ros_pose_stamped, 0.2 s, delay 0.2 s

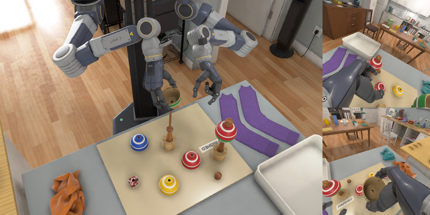R 518 68 321, 12 47 -87, 86 -48 -14, 70, tips 16 4 124, 24 90 125, 6 89 125, -10 42 56, -22 42 51. L 494 198 270, 62 -50 -60, -49 -85 20, 29, tips 15 -17 124, 15 -77 126, 7 -44 74, -10 -41 66, -22 -39 59. Base. Camera 1140 -35 1016, -64 8 -77, 12 99 0
right_pose: {position: {x: 0.5179, y: 0.0682, z: 0.3211}, orientation: {x: -0.843, y: -0.475, z: -0.174, w: 0.181}}
right_gripper: {position: 0.0703}
right_thumb: {thumb_x: 0.0155, thumb_y: 0.0042, thumb_z: 0.1245}
right_index: {index_x: 0.0240, index_y: 0.0903, index_z: 0.1253}
right_middle: {middle_x: 0.0064, middle_y: 0.0887, middle_z: 0.1254}
right_ring: {ring_x: -0.0100, ring_y: 0.0421, ring_z: 0.0560}
right_little: {little_x: -0.0219, little_y: 0.0419, little_z: 0.0506}
left_pose: {position: {x: 0.4939, y: 0.1981, z: 0.2697}, orientation: {x: 0.876, y: -0.188, z: 0.397, w: 0.200}}
left_gripper: {position: 0.0286}
left_thumb: {thumb_x: 0.0146, thumb_y: -0.0166, thumb_z: 0.1242}
left_index: {index_x: 0.0151, index_y: -0.0767, index_z: 0.1255}
left_middle: {middle_x: 0.0065, middle_y: -0.0436, middle_z: 0.0741}
left_ring: {ring_x: -0.0098, ring_y: -0.0405, ring_z: 0.0661}
left_little: {little_x: -0.0216, little_y: -0.0386, little_z: 0.0591}
base: {forward: 0.0000, left: 0.0000, turn_left: 0.000}

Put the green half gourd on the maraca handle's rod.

right_pose: {position: {x: 0.5211, y: 0.0734, z: 0.2947}, orientation: {x: -0.846, y: -0.513, z: -0.127, w: 0.075}}
right_gripper: {position: 0.0554}
right_thumb: {thumb_x: 0.0153, thumb_y: 0.0173, thumb_z: 0.1245}
right_index: {index_x: 0.0236, index_y: 0.0846, index_z: 0.1255}
right_middle: {middle_x: 0.0064, middle_y: 0.0807, middle_z: 0.1248}
right_ring: {ring_x: -0.0105, ring_y: 0.0415, ring_z: 0.0567}
right_little: {little_x: -0.0216, little_y: 0.0419, little_z: 0.0505}
left_pose: {position: {x: 0.4807, y: 0.2215, z: 0.2511}, orientation: {x: 0.897, y: -0.221, z: 0.370, w: 0.096}}
left_gripper: {position: 0.0288}
left_thumb: {thumb_x: 0.0147, thumb_y: -0.0163, thumb_z: 0.1242}
left_index: {index_x: 0.0143, index_y: -0.0769, index_z: 0.1255}
left_middle: {middle_x: 0.0065, middle_y: -0.0437, middle_z: 0.0737}
left_ring: {ring_x: -0.0098, ring_y: -0.0406, ring_z: 0.0655}
left_little: {little_x: -0.0214, little_y: -0.0386, little_z: 0.0591}
